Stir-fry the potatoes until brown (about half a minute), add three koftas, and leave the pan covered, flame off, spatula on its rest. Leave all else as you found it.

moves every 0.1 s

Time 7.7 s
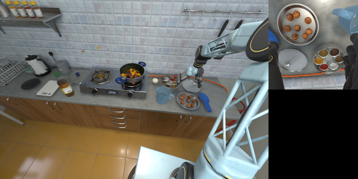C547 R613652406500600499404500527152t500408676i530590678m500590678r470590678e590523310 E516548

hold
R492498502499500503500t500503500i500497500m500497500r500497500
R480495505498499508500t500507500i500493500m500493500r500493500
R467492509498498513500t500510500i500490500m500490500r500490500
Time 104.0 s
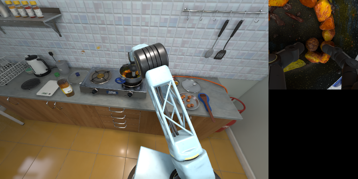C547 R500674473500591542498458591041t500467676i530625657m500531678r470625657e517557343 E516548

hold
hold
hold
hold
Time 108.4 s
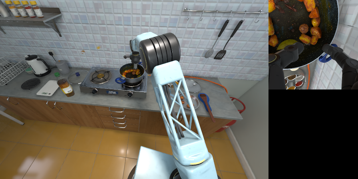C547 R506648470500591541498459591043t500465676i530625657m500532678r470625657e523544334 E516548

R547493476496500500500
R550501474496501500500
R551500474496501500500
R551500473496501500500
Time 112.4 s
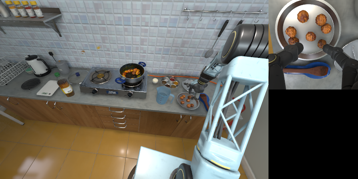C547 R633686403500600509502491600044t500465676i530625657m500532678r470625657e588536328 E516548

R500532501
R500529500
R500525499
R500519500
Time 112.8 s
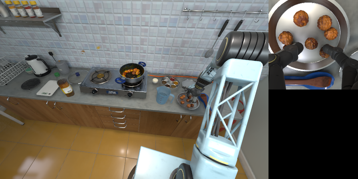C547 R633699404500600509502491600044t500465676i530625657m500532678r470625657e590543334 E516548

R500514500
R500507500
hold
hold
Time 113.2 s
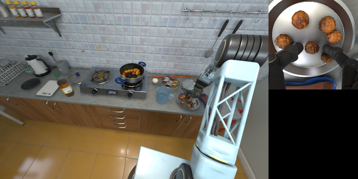C547 R633703404500600509502491600044t500465676i530625657m500532678r470625657e592545336 E516548

Rt500502500m500498500
Rt500505500m500495500
R500500500t500505500m500495500
Rt500505500m500495500
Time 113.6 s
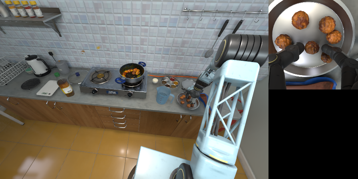C547 R633703404500600509502491600037t500468676i530625657m500528678r470625657e592545336 E516548

Rt500505500m500495500
Rt500505500m500495500
Rt500501500m500499500
Rt500502499i500498501m500497499r500498502
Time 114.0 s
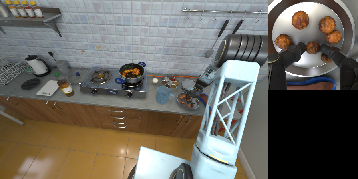C547 R633703404500600509502491600031t500472676i530625657m500526679r470625657e592545336 E516548

Ri500497503r500496503
Rt500503499i500497503m500495498r500496503
Ri500494505r500497503
Ri500497502m500496499r500496504
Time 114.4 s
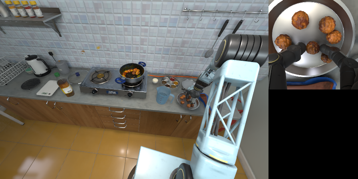C547 R633703404500600509502491600030t500472676i530620661m500525678r470621660e592545336 E516548

hold
Rr500499501
hold
hold
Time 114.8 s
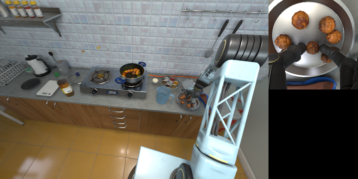C547 R633703404500600509502491600029t500472676i530614666m500524678r470619662e592545336 E516548

hold
hold
hold
hold
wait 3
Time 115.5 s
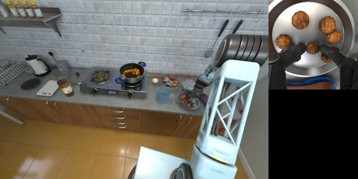C547 R633703404500600509502491600029t500472676i530614666m500524678r470619662e592545336 E516548

hold
hold
hold
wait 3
R500487500
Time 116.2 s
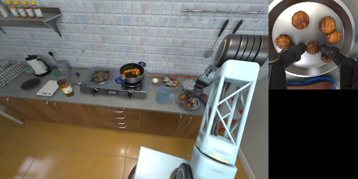C547 R633703404500600509502491600029t500472676i530614666m500524678r470619662e592545336 E516548

R499474500
R495465502500499500500
R489464505500498500500
R479463509501495501500
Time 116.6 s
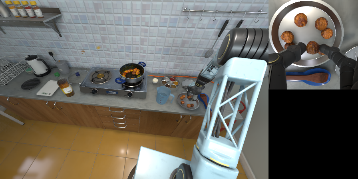C547 R630690405500600510500490600029t500472676i530614666m500524678r470619662e587538330 E516548

R470462512502492502500
R465462515503490502500
R462463516503490502500
R463463516502490502500
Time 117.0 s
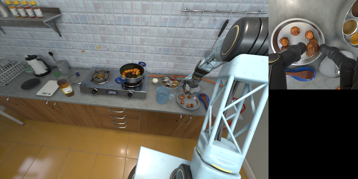C547 R616674411497599513487486598029t500472676i530614666m500524678r470619662e582529322 E516548

R463463516502490502500
R462464517503490502500
R461466517503490502500
R459469517503490502500e486492492
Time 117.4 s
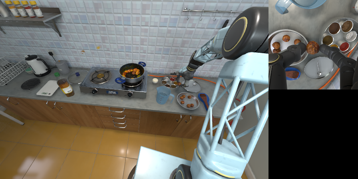C547 R600659418492598516473482595029t500472676i530614666m500524678r470619662e576524316 E516548

R457473519503490502500
R454478520503490502500
R453483521503490502500
R452489521503490503500
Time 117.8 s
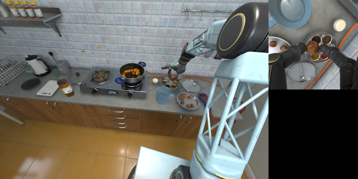C547 R581649426487597519460477589029t500472676i530614666m500524678r470619662e571523315 E516548

R450494521503490503500
R450497522503490502500
R450499522503490502500
R449499522504490502500
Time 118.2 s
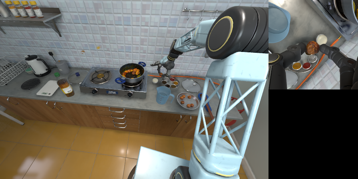C547 R559647436481596520448473581029t500472676i530614666m500524678r470619662e567525320 E516548

R451499522504491502500
R450499521503491502500
R450499522503490502500
R450500522504490502500e486513517
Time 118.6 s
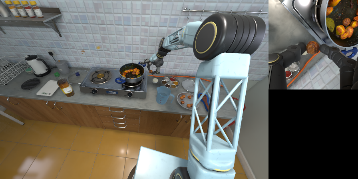C547 R538647445476595521438468571029t500472676i530614666m500524678r470619662e562530327 E516548

R451499522504491503500e485514517
R449499521503490503500
R450499521503490502500
R451499522504491502500
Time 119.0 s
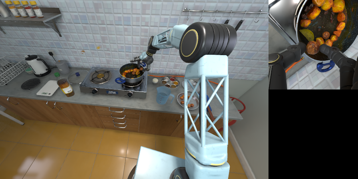C547 R516647454470593521429464560029t500472676i530614666m500524678r470619662e556537334 E516548

R450499522504491502500
R450501522503490502500
R452506521503490502500
R463518516503493502500
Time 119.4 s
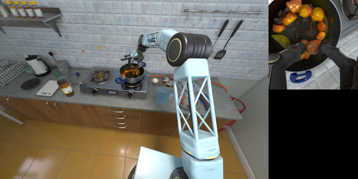C547 R495647464465592520422460548029t500472676i530614666m500524678r470619662e549548344 E516548

R475531511503496502500
R488539505502498501500
R497541502
R500535500
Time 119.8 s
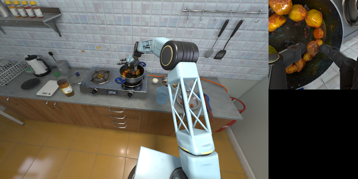C547 R488663467464591520420458544029t500472676i530614666m500524678r470619662e546557350 E516548

R501527499
R501522499
R501518500i500505497m500498500
R501511500t500501500i500502499m500499500
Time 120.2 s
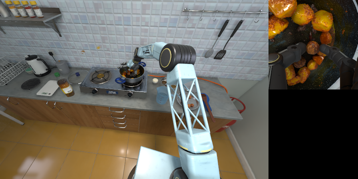C547 R488673467463591521421458544029t500472676i530615665m500524678r470619662e547561353 E516548

Rt500499500i500499500m500501500
Ri500498502
Rt500498500m500501500
Rm500501500
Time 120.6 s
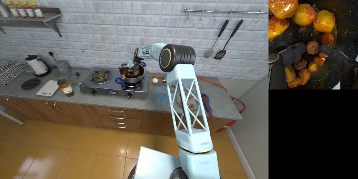C547 R488674467463591521421458544031t500471676i530615665m500526678r470619662e547561353 E516548

Rt500497500m500503500
Rt500496500i500505496m500505500r500503497
Ri500507494r500504496
Ri500508493r500505496
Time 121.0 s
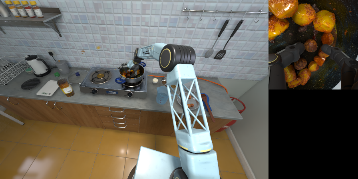C547 R488674467463591521421458544039t500468676i530618663m500530678r470619662e547561353 E516548

Ri500506495
hold
Ri500502498r500505496
hold
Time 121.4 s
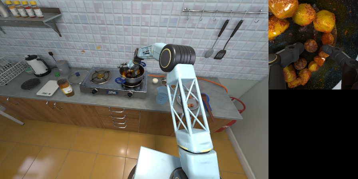C547 R488674467463591521421458544041t500467676i530624658m500531678r470623659e547561353 E516548

Ri500501499r500502498
Ri500504496
hold
Ri500504497
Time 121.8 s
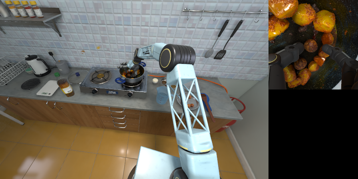C547 R488674467463591521421458544041t500467676i530622659m500531678r470624657e547561353 E516548

hold
Ri500502498
hold
hold
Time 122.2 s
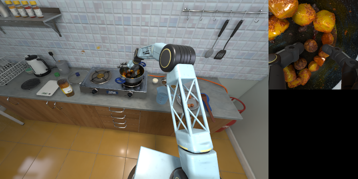C547 R488674467463591521421458544041t500467676i530625657m500531678r470624657e547561353 E516548

hold
hold
hold
hold
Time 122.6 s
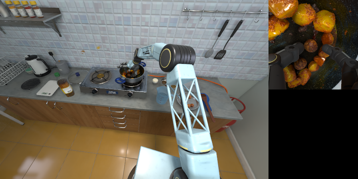C547 R488674467463591521421458544041t500467676i530625657m500531678r470624657e547561353 E516548

hold
hold
hold
hold
